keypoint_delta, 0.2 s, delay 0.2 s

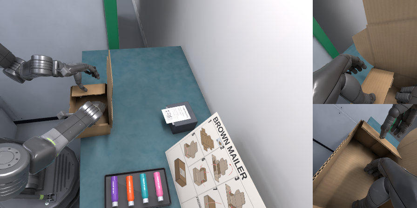R -205 794 509, 1 100 1, -12 -1 99, 80, tips 15 -1 125, 21 94 125, 4 94 125, -13 95 122, -28 95 107. L -234 694 639, 38 93 -3, -49 17 -85, 67, tips 14 -8 124, 21 -89 126, 4 -91 125, -13 -90 122, -27 -89 109. Base. Camera 1671, 7 79 61, 100 -9 0

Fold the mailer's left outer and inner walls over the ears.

R499510498499500503498501494t495504500i500499500m501502501r500500500l500499501 L486538489498504504475507525t502504500i500499500m500501500r500500500l499497499
